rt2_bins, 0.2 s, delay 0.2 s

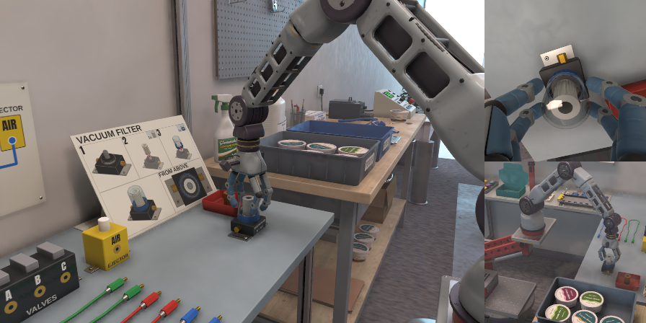R 836 -212 77, 0 0 -100, 96 -28 0, 54, tips 18 -35 146, 18 35 147, -18 35 146, -18 -35 147. Camera 387 584 451, 49 -83 -27, -86 -50 -1

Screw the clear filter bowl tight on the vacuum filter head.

0 128 128 128 128 128 207 145 128 128 128 128 128 128 128 128 128 128 128 128
